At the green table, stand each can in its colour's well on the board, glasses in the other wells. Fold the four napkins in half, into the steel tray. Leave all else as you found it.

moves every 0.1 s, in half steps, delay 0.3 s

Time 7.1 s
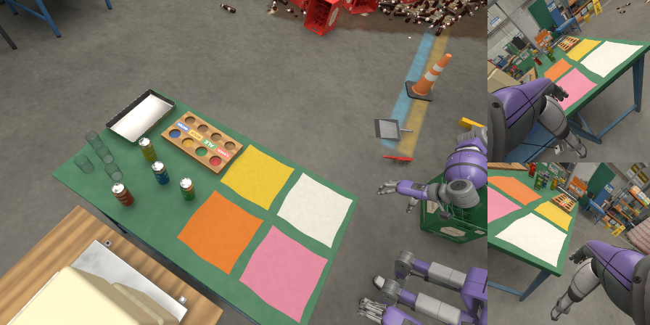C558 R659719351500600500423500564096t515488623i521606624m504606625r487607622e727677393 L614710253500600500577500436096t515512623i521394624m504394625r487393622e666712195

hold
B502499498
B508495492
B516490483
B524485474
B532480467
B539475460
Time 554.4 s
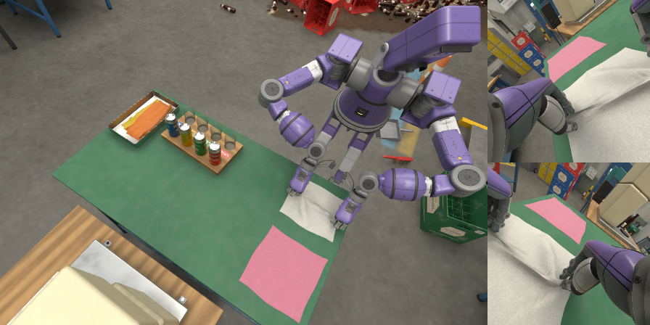C558 R573749370500600500446500416000t513534624i525545624m503549626r488547621e538681446 L612753343500600499554501584015t514473625i521443626m504443626r487443622e696679352

hold
L499504499500500500500
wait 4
Lt503483496
Lt503482496
hold
hold
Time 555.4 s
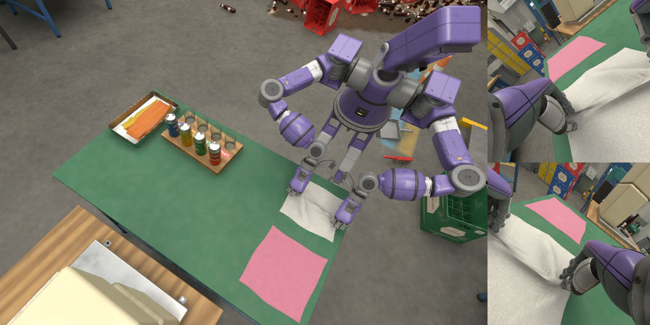C558 R573749370500600500446500416000t513534624i525545624m503549626r488547621e538681446 L612753343500600499554501584014t513472625i521443626m504443626r487443622e696679352

hold
hold
hold
L501502499
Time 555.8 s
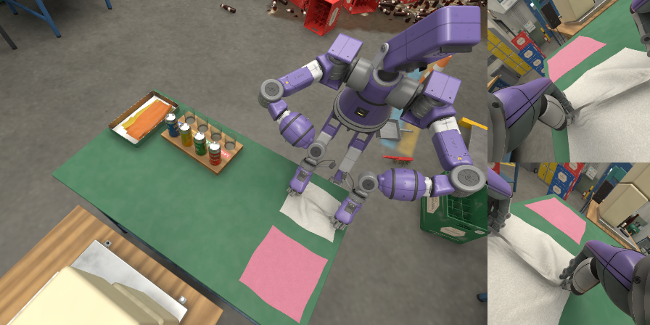C558 R573749370500600500446500416000t513534624i525545624m503549626r488547621e538681446 L612754343499600499554501584000t516458622i521443626m504443625r487443622e696679352

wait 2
Lt499501502i500506500m500506500r500505500
hold
Lt499500501i500507499r500506500
Lt499496500i500509498m500507499r500506500
Lt499494500i500504499r500506500
Lt499495498i500506498m501503498
L501504501t500485494i499511496m501505497
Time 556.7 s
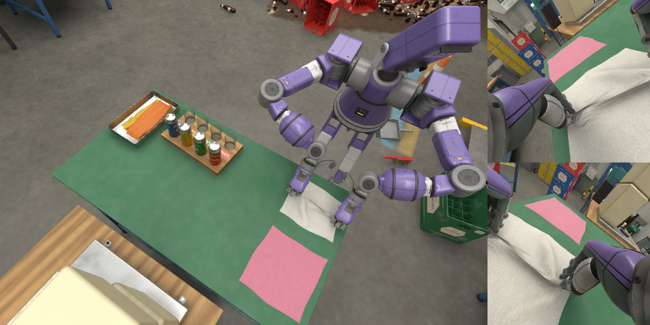C558 R573749370500600500446500416000t513534624i525545624m503549626r488547621e538681446 L612753343499600499554501584000t516460625i521445627m504448626r487448622e696679352

L501502501t501477490i498517494m501508496
Lt501474489i498517493
hold
hold
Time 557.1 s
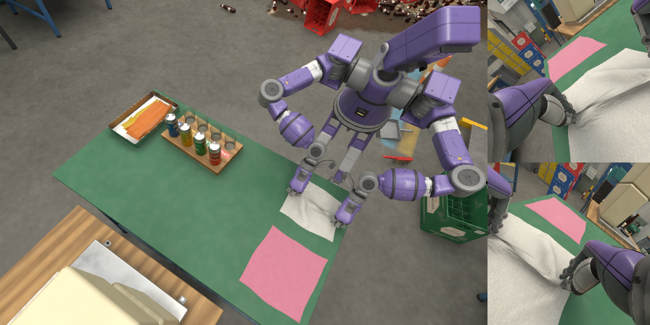C558 R573749370500600500446500416000t513534624i525545624m503549626r488547621e538681446 L612753343499600499554501584000t516461625i521447626m504450626r487453622e696679352

hold
L501500499
L501498499
L500496500
L500494500
L500490500
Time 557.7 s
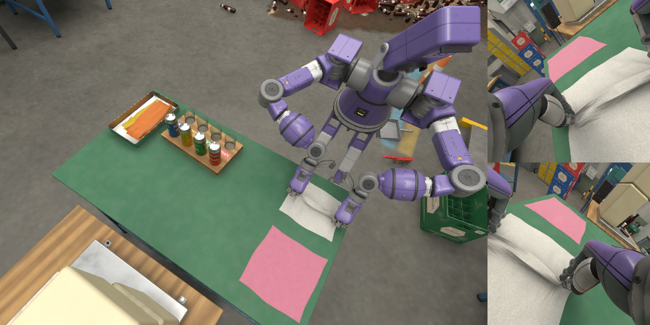C558 R573749370500600500446500416000t513536624i524544624m503549625r488547621e538681446 L612753343500600499554501584000t514460625i518447626m503452626r487454622e696679352

R500498500 L500488500
R500496500 L500488500
R500494500 L500486500
R500492500 L500484500
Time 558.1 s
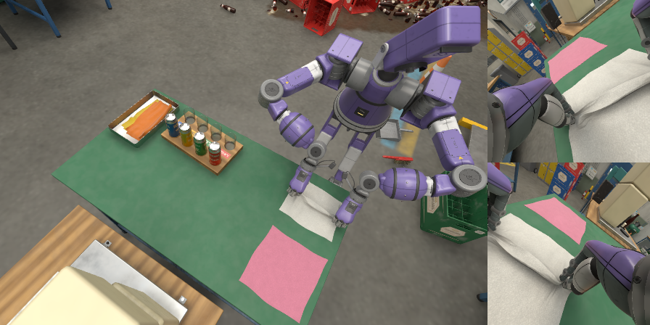C558 R573749370500600500446500416000t513536624i524544624m503549625r488547621e538681446 L612752343500600499554501584000t514460625i518447626m503452626r487454622e696678352

R500490500 L500484500
R500490500 L500484500
R500492500 L500486500
R500494500 L500492500
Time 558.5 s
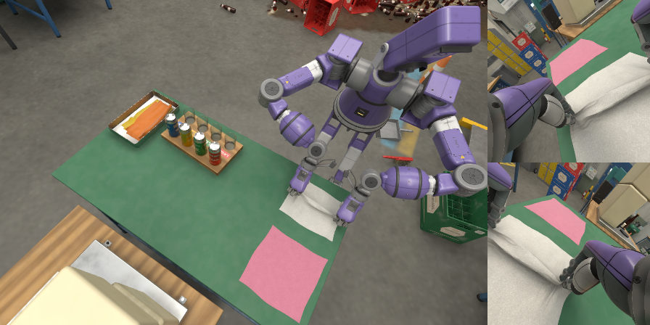C558 R573748370500600500446500416000t513537624i524544624m503549625r488547621e538680446 L612749343499600499554501584000t514460625i518447626m503452626r487454622e697677352

hold
hold
hold
R500490500 L500490500
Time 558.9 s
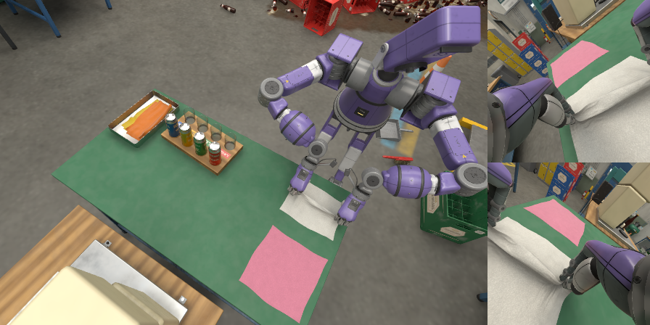C558 R573746370500600500446500416000t513537624i524544624m503549625r488547621e538680446 L612746343499600499554501584000t514460625i518447626m503452626r487454622e697676352

R500480500 L500478500
R500470500 L500470500
R500464500 L500462500e501474499
R500454500 L500454500
R499446501 L500446500
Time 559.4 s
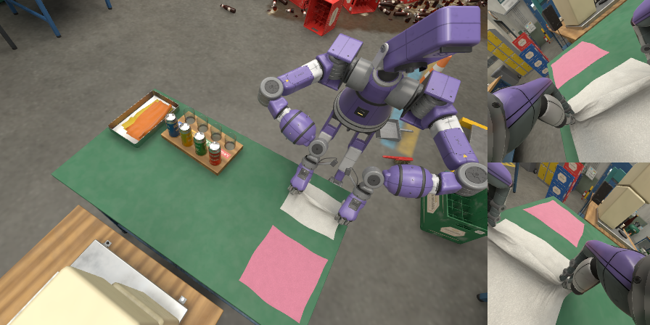C558 R573744370500600500446500416000t513537624i524544624m503549625r488547621e537678446 L612744343500600499554501584000t514460625i518447626m503452626r487454622e698675352

R500442500 L500442500
R500444500 L500444500
R500442500 L500444500
R500442500 L500442500e500464503
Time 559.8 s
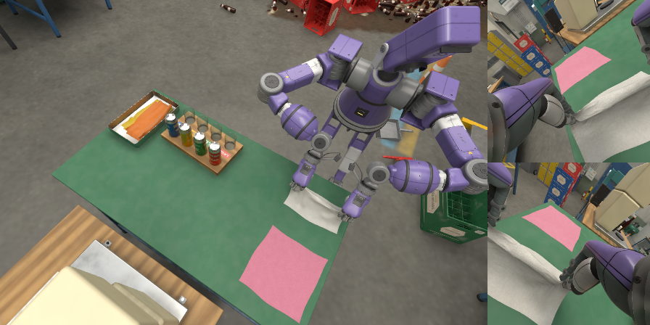C558 R573734370500600500446500416000t513537624i524544624m503549625r488547621e536673447 L612734343499600499554501584000t514460625i518447626m503452626r487454622e699669352

R500444500 L497442500
R497444500 L497444500
R496444501 L496444501
R493444501 L494444503
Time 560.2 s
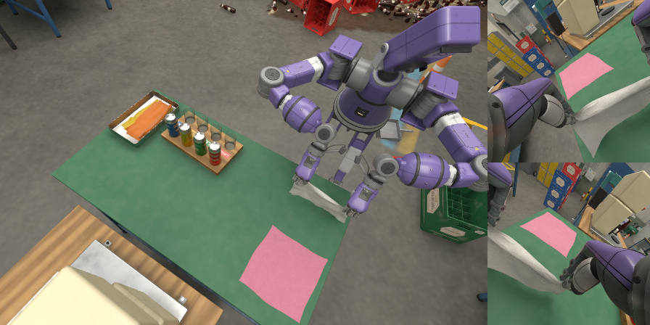C558 R573722370500600500446500416000t513537624i524544624m503549625r488547621e536667448 L612722343499600499554501584000t514460625i518447626m503452626r487454622e700663352

R487448501500496500500 L492448506501496499500
R480450500500494500500 L487450510500494500500
R476458499500490500500 L486458514500490500500
R475462494500484500500 L486462517500484500500e470468502
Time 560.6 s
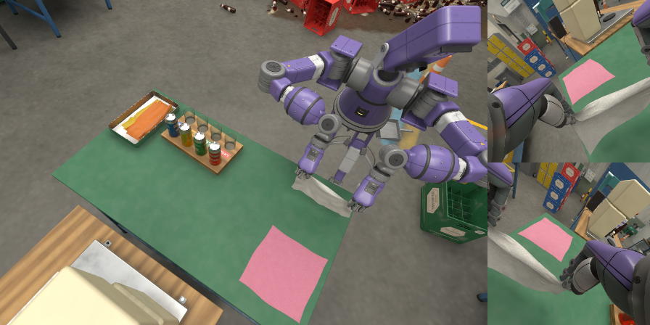C558 R572709370500600500446500416000t512537624i524544624m503549625r488547621e536661449 L611709343499600499554501584000t514460625i518447626m503452626r487454622e700657353

R472462494500482500500t505522492 L483464520500482500500
R469466497500482500500 L482466521500482500500
R466468497500482500500 L480466523500482500500
R466468494500482500500 L479468524500482500500
